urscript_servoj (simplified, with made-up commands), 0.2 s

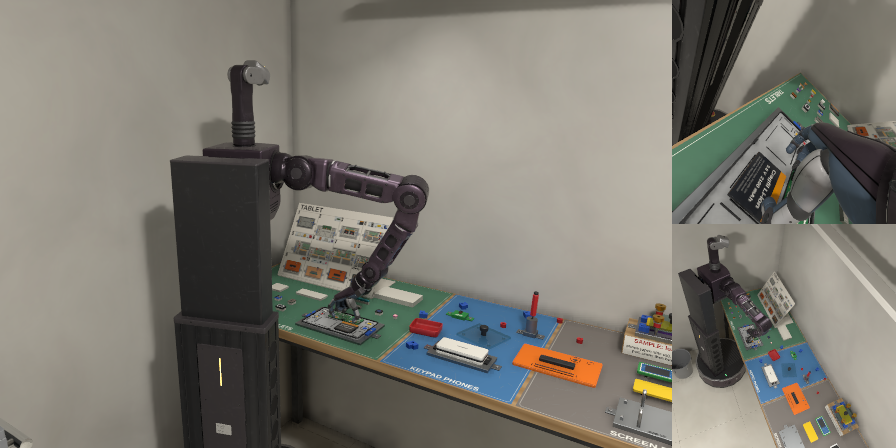R joints -7 87 -74 116 18 7 1, 130 -275 30, 0 0 -100, 30 95 0, 39, tips 12 4 98, 13 75 98, 5 37 63, -8 34 56, -18 33 50. Torso joints 790. Base. Camera -1351 -612 754, 94 23 -27, 24 -97 1
servoj([-0.1238, 1.5173, -1.2832, 2.0175, 0.3186, 0.1179, 0.0101])
rq_move(131)
set_thumb([0.012, 0.004, 0.098])
set_index([0.013, 0.075, 0.098])
set_middle([0.005, 0.037, 0.063])
set_ring([-0.008, 0.034, 0.056])
set_little([-0.018, 0.033, 0.050])
set_torso([0.790])
set_base([0.000, 0.000, 0.0000])

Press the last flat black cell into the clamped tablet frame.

servoj([0.1053, 1.5057, -1.4819, 2.0495, 0.0575, 0.0729, 0.2739])
rq_move(126)
set_thumb([0.012, 0.003, 0.098])
set_index([0.013, 0.076, 0.099])
set_middle([0.006, 0.036, 0.062])
set_ring([-0.008, 0.034, 0.055])
set_little([-0.018, 0.033, 0.051])
set_base([0.000, 0.000, 0.0001])
